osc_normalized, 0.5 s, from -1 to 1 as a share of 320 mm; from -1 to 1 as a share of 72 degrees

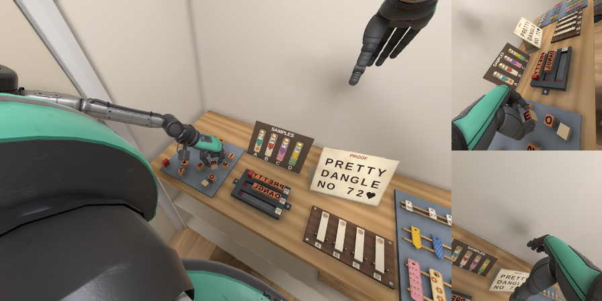R 552 52 1225, 0 0 -100, 100 0 0, 96, tips 15 -12 123, 21 106 124, 4 106 125, -13 107 122, -28 104 102. L 366 335 880, 0 -1 -100, -80 60 0, 9, tips 15 -29 124, 15 -63 125, 7 -44 66, -10 -41 58, -21 -40 53. Base. Head 37 46. Camera 83 49 1389, 52 42 -74, 60 -80 -3

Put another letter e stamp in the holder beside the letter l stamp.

[0.000, 0.000, 0.000, 0.000, 0.000, 0.000, -1.00, 0.000, 0.000, 0.000, 0.000, 0.000, 0.000, 0.000, 0.000, 0.000, 0.000, 0.000, 0.000, 0.000, 0.000, 0.000, 0.019, -0.108, 0.013, 0.016, -0.038, -0.501, 1.00, 0.000, 0.000, 0.000, 0.000, 0.000, 0.000, 0.000, -0.003, -0.007, 0.000, 0.000, 0.000, -0.001, -0.001, -0.003, 0.000, 0.000, 0.000, 0.000, 0.000]
